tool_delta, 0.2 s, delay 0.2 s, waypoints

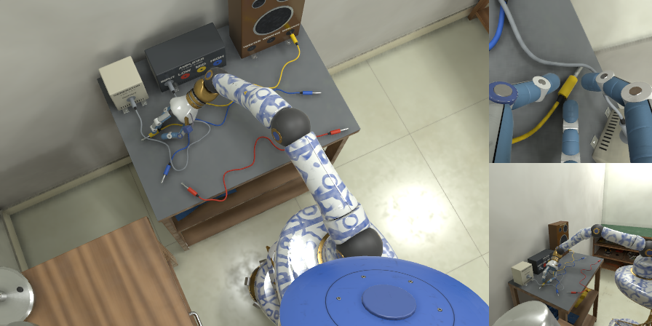R -251 1538 564, -72 58 -39, -66 -40 63, 27, tips 0 -21 146, 19 11 146, -19 11 146. Base. Camera 1570, 0 96 29, 100 0 0

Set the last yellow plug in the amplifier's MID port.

R499506508499500501501t500500500i500500500m500500500 B500500500
